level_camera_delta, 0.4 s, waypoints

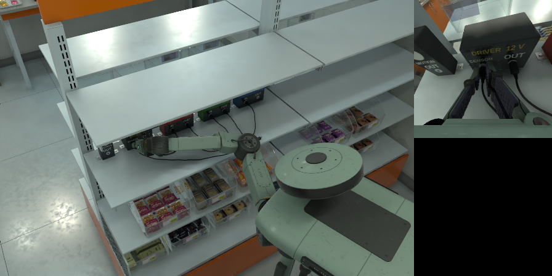R -301 1200 1278, -52 59 62, 84 21 51, 12. Base. Camera 1251, 1 67 74, 100 -1 0

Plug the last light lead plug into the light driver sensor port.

R495503511501500500488 B500500500
